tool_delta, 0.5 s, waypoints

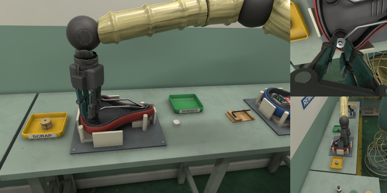R -153 386 488, -3 100 -7, 94 0 -34, 18. Camera 511, 3 56 83, 100 -5 0

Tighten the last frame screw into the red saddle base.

R506512499493501384500
